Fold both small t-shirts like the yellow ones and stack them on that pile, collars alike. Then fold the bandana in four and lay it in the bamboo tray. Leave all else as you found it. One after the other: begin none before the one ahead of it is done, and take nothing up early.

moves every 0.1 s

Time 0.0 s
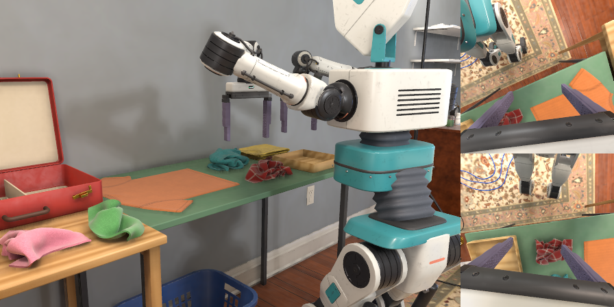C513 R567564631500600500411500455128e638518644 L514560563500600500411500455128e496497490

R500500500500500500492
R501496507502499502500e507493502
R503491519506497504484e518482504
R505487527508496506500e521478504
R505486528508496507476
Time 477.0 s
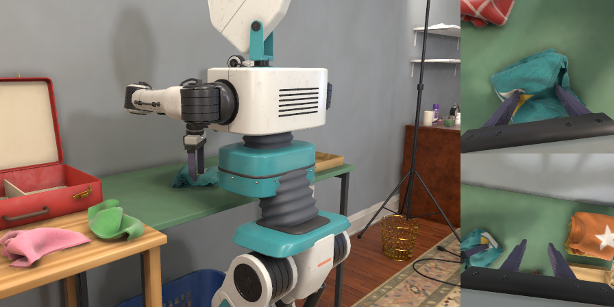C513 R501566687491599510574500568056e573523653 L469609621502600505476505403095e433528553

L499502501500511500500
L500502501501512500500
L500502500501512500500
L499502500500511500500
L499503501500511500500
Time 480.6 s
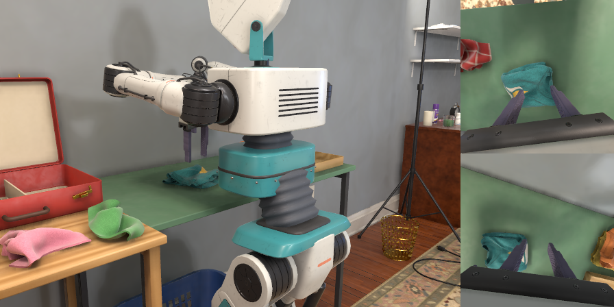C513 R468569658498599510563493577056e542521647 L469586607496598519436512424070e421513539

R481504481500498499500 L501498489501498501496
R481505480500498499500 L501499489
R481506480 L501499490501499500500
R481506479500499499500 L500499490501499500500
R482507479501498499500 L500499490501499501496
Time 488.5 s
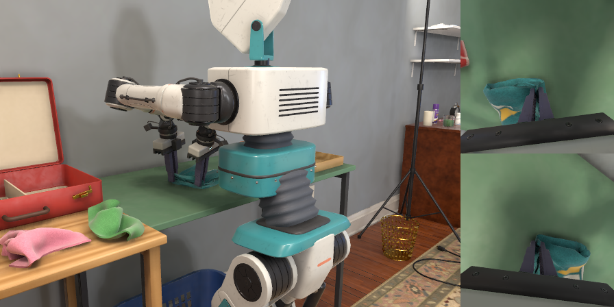C513 R447609617505598518552482583009e515538628 L473608602485594531446518418009e422524542

R503506504500500499495
hold
R502506503
R502506503500501500500
hold
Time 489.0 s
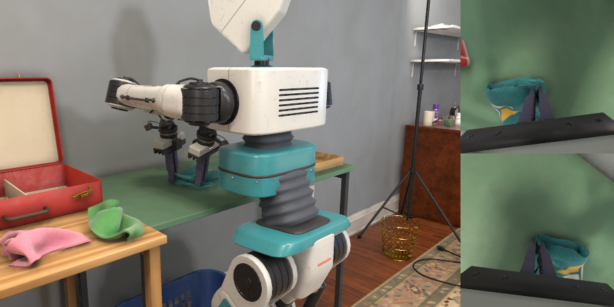C513 R447609617505598518553482583009e515538628 L473608602485594531446518418009e423524543

hold
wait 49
R502501505 L501499503499500500500
R503496507499500500500 L502494504498500500500
R504493507498500500500 L502491505498500501500
R503490506498500500500 L502489505498500501500
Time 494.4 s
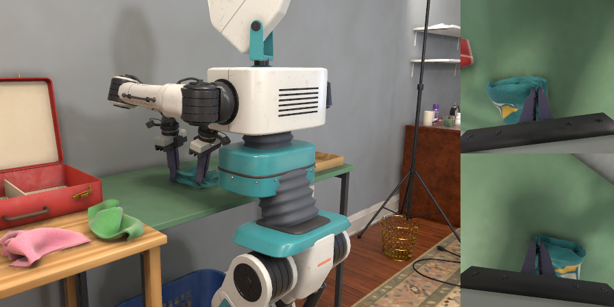C513 R448606619505599516553484583007e517537630 L474606604484594529446516418007e424522544

R502488505498500501500 L502488504498500501500
R502488505 L502489504498500501500
R503488505498500501500 L502489504498500501500
R503489504498500501500 L502488504498500501500
R503489504498500501500 L503489504498500501500
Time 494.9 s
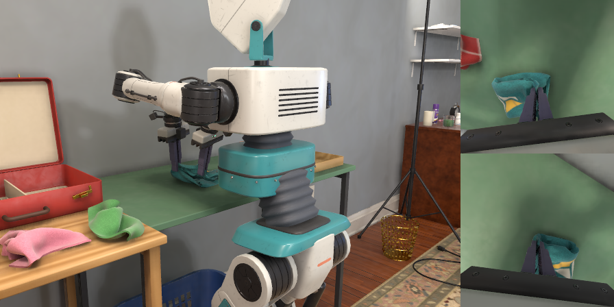C513 R450600622502599513553488584007e520535634 L475599606482595525445511417007e427519547

R502490503498500501500 L503490504498499501500
R501494502 L502493502
L501498500500500501500
R500500500
hold
L500501500
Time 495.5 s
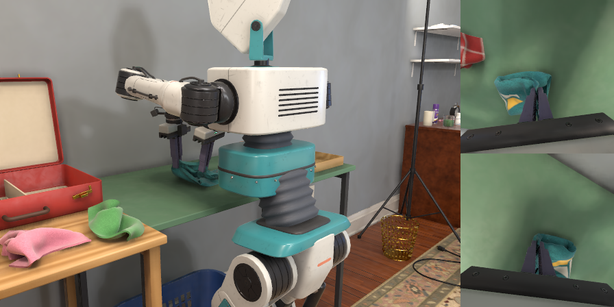C513 R450598623502599511553490584007e521533635 L476597607481595524446510417007e429517548

R499504499 L500504500500501499500
R498507499 L500507499500502499500
R498508498 L499508499500502499500
R498507498501499501500 L499507499500502499508
R499505499 L499504497500503499500
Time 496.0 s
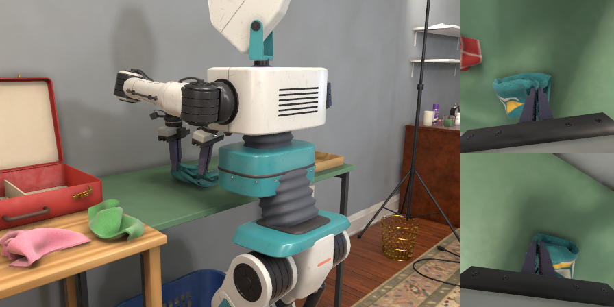C513 R449601622501599512553489584007e521535634 L475600606483596524443510418007e427519547

R499503500500500500500 L498502495499504499523
L497500494499504499500
R500501499 L496500493499503499537
R500501500 L496500493
L496500494500500500514
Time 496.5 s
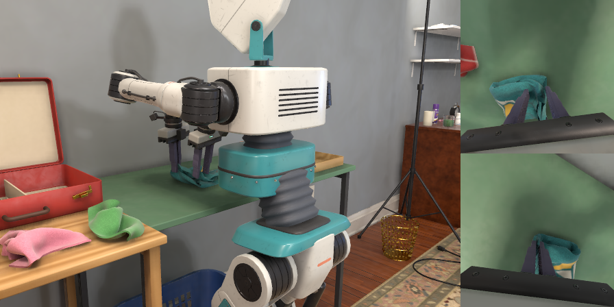C513 R449602622501599512553489584007e521535634 L474600603486596524439510421044e424519544

L495500494
L495500494
hold
hold
hold
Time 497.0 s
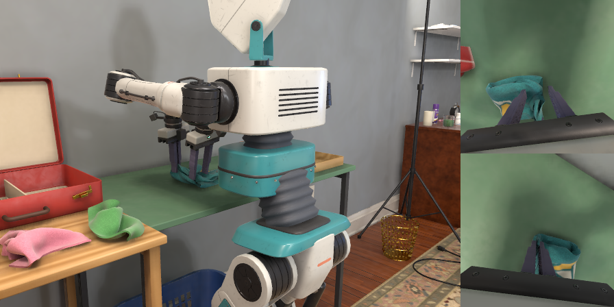C513 R449602622501599512553489584007e521535634 L472600601486596524439511421058e422518542

hold
hold
L502504500
L503508500499501499500
L503509500
L502509500499500499500
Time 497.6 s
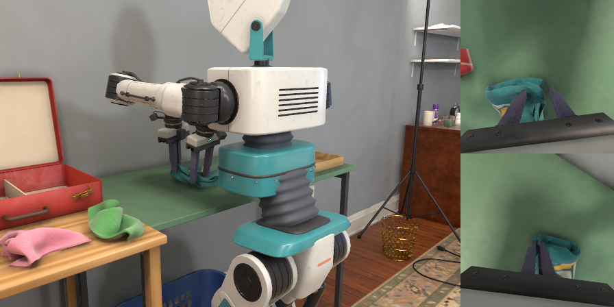C513 R449602622501599512553489584007e521535634 L473603601487596523439510422058e423520542

L501510500
L501510501
L500510500
L500509500
L500506500
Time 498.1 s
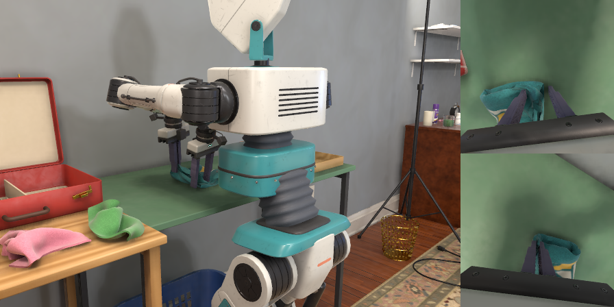C513 R449602622501599512553489584007e521535634 L473608601487597523439510422058e423523543

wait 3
L500501500
L500502500
hold
L500502500
L500503500
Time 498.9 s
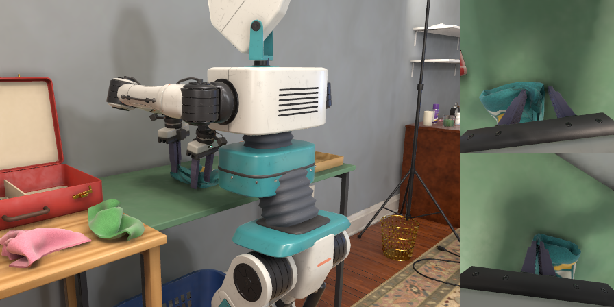C513 R449602622501599512553489584007e521535634 L473609601487596523439510422058e423524543

hold
L500502500
L500503500
hold
L499503500
hold
L500504500
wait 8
L500503501499500500492
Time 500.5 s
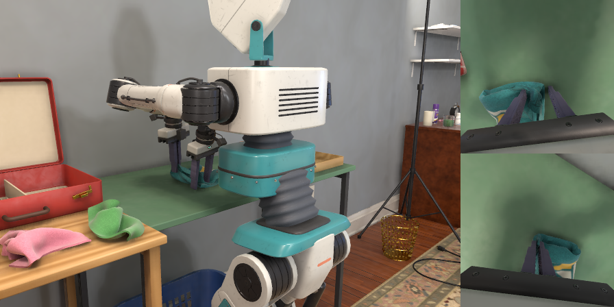C513 R449602622501599512553489584007e521535634 L473609601487596524439511422058e423524543

L501503503499500499485
L503503503500500499500
L503503503501500499478
L503503503501500499500
L501504502501500499490
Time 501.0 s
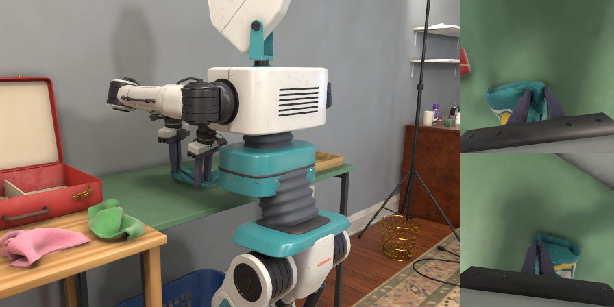C513 R449602622501599512553489584007e521535634 L474609603489596526439514422036e423525543

L502504502501501498490
L502504502501501498492
L502503502501500498500
L502504502501500499492
L502503503
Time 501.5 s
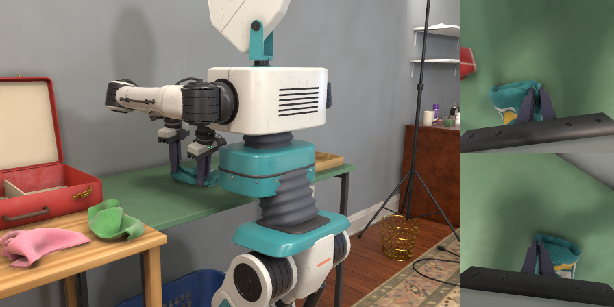C513 R449602622501599512553489584007e521535634 L475609605492595529439519423015e422526542

L502503503499500500492
L503503504
L503503503499500500494
L502503502499500500494
L501503501500500500495
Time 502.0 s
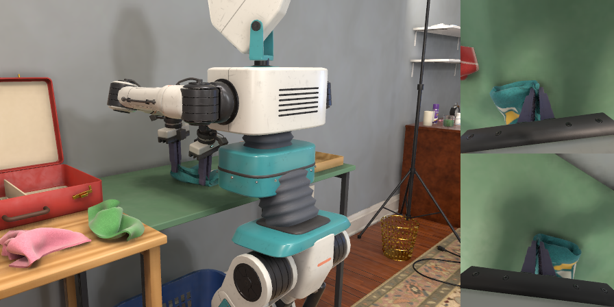C513 R449602622501599512553489584007e521535634 L477609606492595529439518423010e423526544

L501503500500500500495
L500504500499500500495
hold
hold
L501503500500501499500
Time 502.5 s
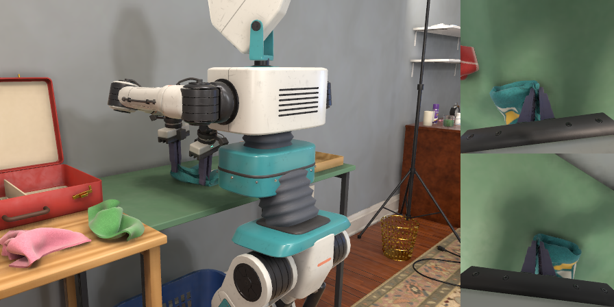C513 R449602622501599512553489584007e521535634 L477609606492595529439518423010e424526544

hold
hold
hold
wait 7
R500499500 L501498500499499501500
R500497501 L501492500499498502500
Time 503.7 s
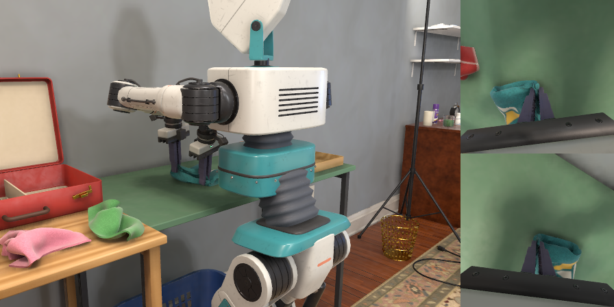C513 R449601622501599512553489584007e521535634 L477608606492595529439518423010e424525544

R501496501 L502489501498497502500
R501495501500501500500 L502488501498497502500
R501494501 L501486502499497503500
R502493502 L502486502500498503500
R503492503 L502486502499498502500
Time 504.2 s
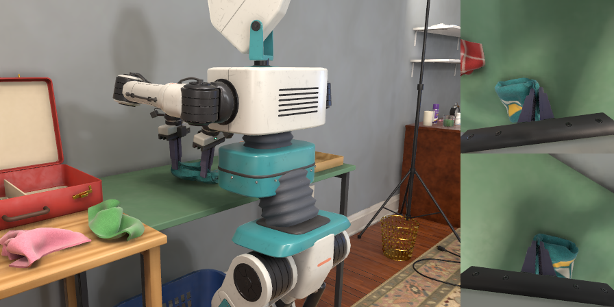C513 R450598622501599512554489584007e521534635 L478601607486595526442514419009e427521547

R503491503 L501486503499498502500
R503490503 L502486503499498502500
R503490504 L502487503499498503500
R502493503 L501491502
hold
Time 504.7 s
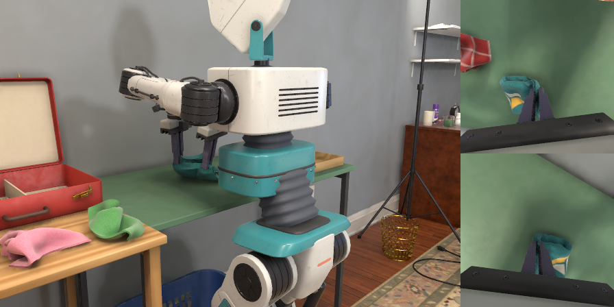C513 R451594624501599512554490584007e523531636 L478595608481595524444510417009e431516550

hold
hold
hold
R505491505500501501500 L503492504500501500500
R509481510500502502500 L506483508501502500500
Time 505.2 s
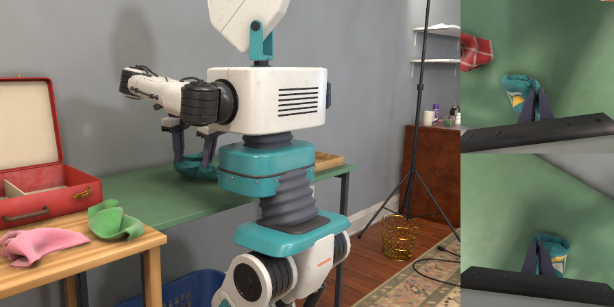C513 R452591626500599512554490583007e524531637 L479592609482595524444510418009e431516550

R510476512500503502500 L507479509501502501500
R509477511499503502500 L506479508501502501500
R508478510499502502500 L505480506501502501500
R508479509500502502500 L505480506501502501500
R507479507500503502500 L504482505501503501500
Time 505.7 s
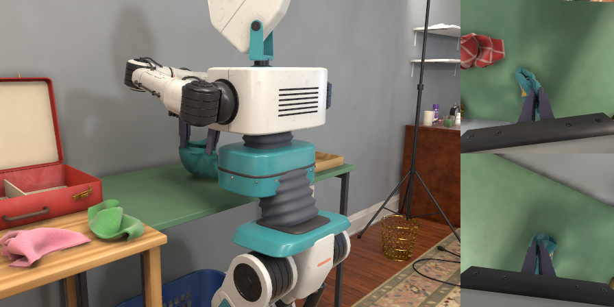C513 R457578631496599511559493581007e531525642 L482581613481594527440510421009e434510552

R506480507499504502500 L503483505502504501500
R505481507499504502500 L502484504502504500500
R504481507499503502500e510487504 L502484503502503500500
R504481505499503502500e509483503 L503484503502503501500
R504480505499503503500e509485503 L503484503502504501500
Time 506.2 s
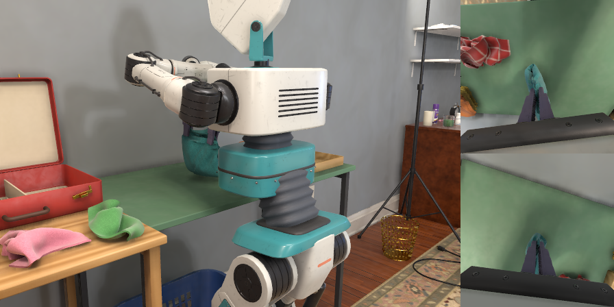C513 R460569634493599510564497577007e536519644 L483573615482593531435512425009e435506551

R504480505500503503500 L502482502502504501500
R504479505500503503500 L500481501502503501500
R503477503500504502500 L500480500502503501500
R503476503500504502500e506485500 L500479500502504501500
R503475503500504503500e509480500 L499477500501504501500
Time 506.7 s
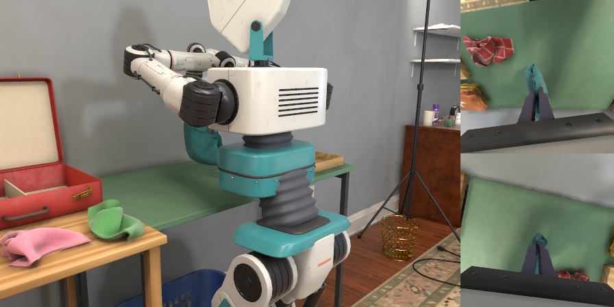C513 R462555637488599510569501572007e539512645 L484561616483592536429514431009e434501548

R503474503500504503500e508481499 L500476500501504501500
R502473503501504502500e505483497 L500475499502504502500
R502474502501503502500e506480496 L499475499502503502500
R501484501e506485497 L499484499501502501500
R500495501500501500500e502493498
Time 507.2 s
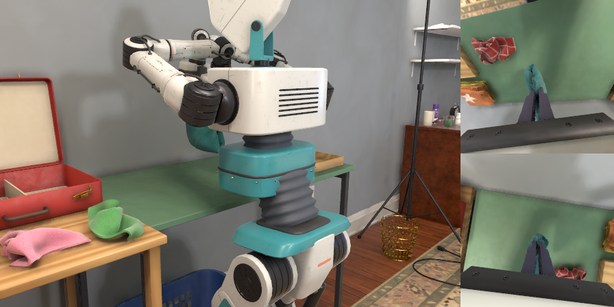C513 R463544638485598512573503569007e543502644 L484550615482590539425514435009e434495546

hold
R500500500
hold
hold
hold
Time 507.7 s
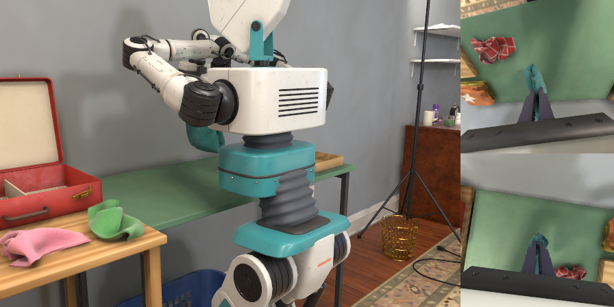C513 R463544638485598512573503568007e543502643 L483550615482590539425513435009e434495546

hold
hold
hold
B499500500
B490500500
B475500500
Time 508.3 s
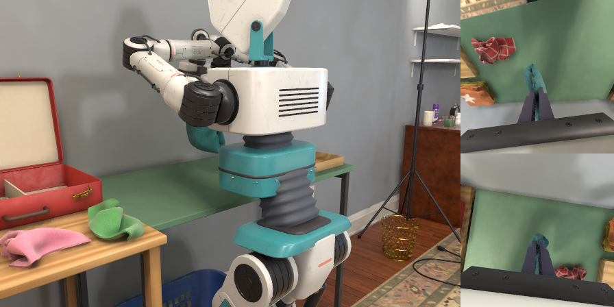C513 R463544637485598512573503568007e544502642 L484550615483591539425513435009e435495545

R501498498500500501500 B461500499
B453500499
B453500499
B462500500
R500501501 B478500500
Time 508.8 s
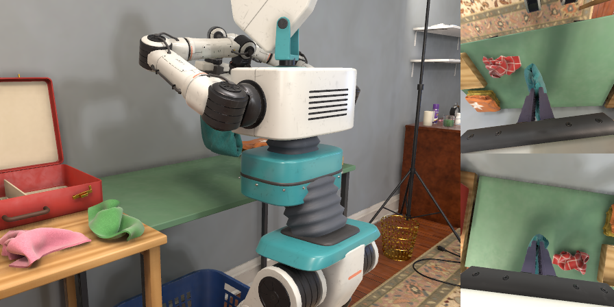C513 R480543620484598512573504568007e560502626 L501550597482590539425513435009e451495528

B494500499
B502500494
B503500487
B502500480
B501500474
